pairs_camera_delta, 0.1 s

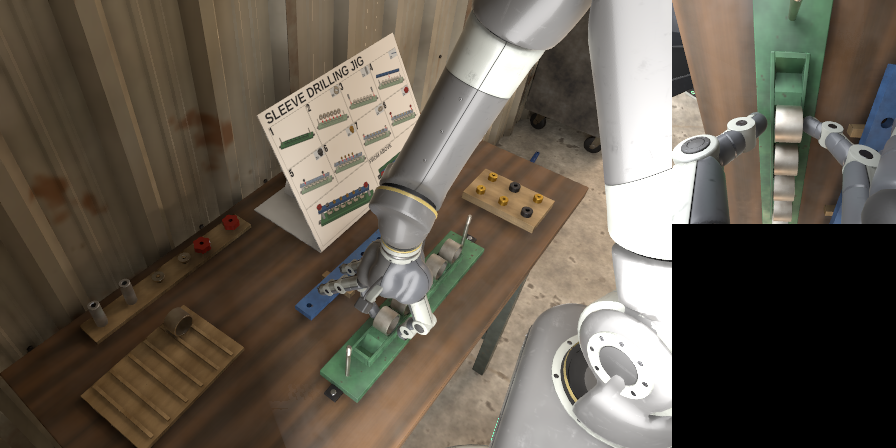R 91 160 905, -2 70 71, -77 -47 44, 38, tips 0 -31 176, 30 121 160, 0 30 178, -30 121 160. Base. Camera 816, 2 -70 -72

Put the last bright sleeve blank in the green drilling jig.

position x=+0 y=-3 z=-3 grip=+1 thumb thumb_x=+0 thumb_y=+0 thumb_z=+0 index index_x=+0 index_y=+3 index_z=-3 middle middle_x=+0 middle_y=+0 middle_z=+0 ring ring_x=+0 ring_y=+3 ring_z=-3 | base forward=+0 left=+0 turn_left=+0.0
